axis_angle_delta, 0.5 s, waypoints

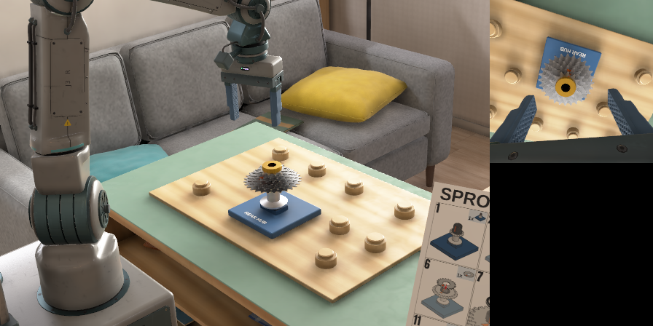R 465 -18 250, 1 0 -100, -37 93 0, 80. Base. Camera -430 -1121 850, 55 71 -44, 77 -64 -6

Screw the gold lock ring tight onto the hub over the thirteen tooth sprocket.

position: -0.5 0.0 0.7; rotation: -0.04 1.00 0.01 0.4
base: 0.0 0.0 0.0
